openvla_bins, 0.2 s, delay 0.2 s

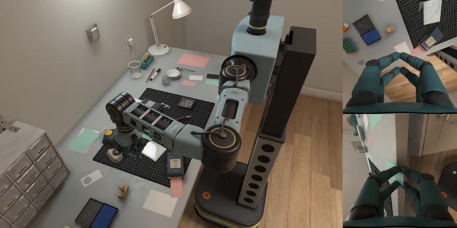R 350 -87 1481, -73 21 65, 56 72 40, 0, tips 18 -8 130, 19 7 131, -19 7 131, -19 -8 131. L -136 136 864, 4 71 70, 74 -49 46, 0, tips 18 6 130, 19 -7 131, -19 -6 130, -19 7 130. Camera 1740, -4 -72 -70

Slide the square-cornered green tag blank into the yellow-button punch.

127 122 122 128 128 128 0 128 128 128 128 128 128 128 128 128 128 128 128 128 128 128 128 128 128 0 128 128 128 128 128 128 128 128 128 128 128 128
